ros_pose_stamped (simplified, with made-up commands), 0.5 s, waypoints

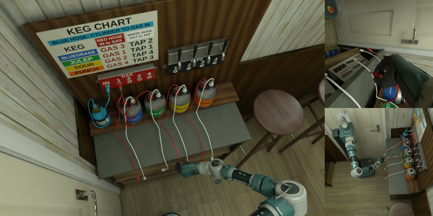R 407 -244 854, 73 17 -66, -25 97 -3, 10, tips 15 34 124, 23 60 125, 6 58 125, -10 42 56, -22 42 51. Base. Camera 227 -66 2057, 39 -16 -91, -37 -93 0
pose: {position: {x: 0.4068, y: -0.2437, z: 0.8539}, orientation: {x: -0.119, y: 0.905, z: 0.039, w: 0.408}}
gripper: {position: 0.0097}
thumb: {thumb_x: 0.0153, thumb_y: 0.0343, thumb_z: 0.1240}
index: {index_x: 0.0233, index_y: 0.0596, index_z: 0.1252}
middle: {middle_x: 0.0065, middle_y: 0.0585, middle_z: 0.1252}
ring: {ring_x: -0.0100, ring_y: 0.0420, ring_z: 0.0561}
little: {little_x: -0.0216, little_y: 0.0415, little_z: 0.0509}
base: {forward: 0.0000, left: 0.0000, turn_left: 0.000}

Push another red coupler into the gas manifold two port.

pose: {position: {x: 0.4177, y: -0.2103, z: 0.9737}, orientation: {x: -0.287, y: 0.752, z: -0.003, w: 0.594}}
gripper: {position: 0.0000}
thumb: {thumb_x: 0.0164, thumb_y: 0.0518, thumb_z: 0.1181}
index: {index_x: 0.0218, index_y: 0.0505, index_z: 0.1222}
middle: {middle_x: 0.0059, middle_y: 0.0500, middle_z: 0.1212}
ring: {ring_x: -0.0101, ring_y: 0.0422, ring_z: 0.0559}
little: {little_x: -0.0210, little_y: 0.0410, little_z: 0.0510}
base: {forward: 0.0001, left: 0.0001, turn_left: 0.000}
